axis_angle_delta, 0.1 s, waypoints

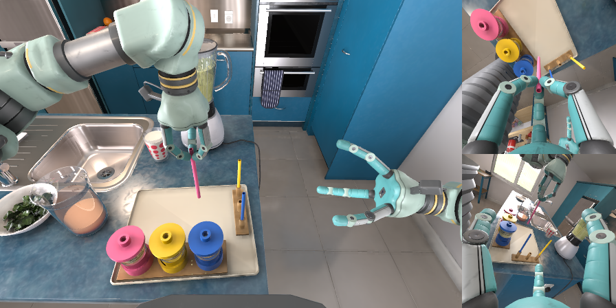R 392 -210 293, 21 98 0, 98 -21 0, 142, tips 0 -82 146, 71 41 147, -71 41 146. L 452 83 324, 1 0 -100, 100 -1 1, 4, tips 0 10 146, 9 -5 147, -9 -5 147. Base. Head 0 43. Camera 109 -1 643, 73 0 -68, 0 -100 0

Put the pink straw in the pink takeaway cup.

right position: 0.0 -0.1 0.0; rotation: 0.09 0.93 -0.37 0.4; thumb: 0.0 0.1 0.0; index: 0.0 0.0 0.0; middle: 0.0 0.0 0.0
left position: -4.5 7.7 -0.1; rotation: 0.13 0.74 0.66 0.5; gripper: 0.0; thumb: 0.0 -0.7 -0.4; index: -1.1 0.6 -0.7; middle: 1.1 0.6 -0.7
base: 0.0 0.0 0.0
head: 0.4 -0.1
